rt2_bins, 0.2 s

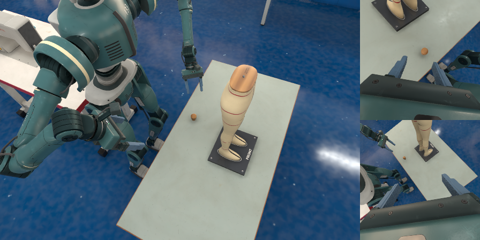R 332 -297 563, 24 52 -82, 90 -43 0, 108. L 299 234 163, 37 -48 -80, -79 -61 0, 65. Base. Camera 662 -525 1175, -29 46 -84, 89 45 -6

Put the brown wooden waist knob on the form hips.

0 128 128 128 128 128 128 5 123 115 105 128 128 117 105 128 128 128
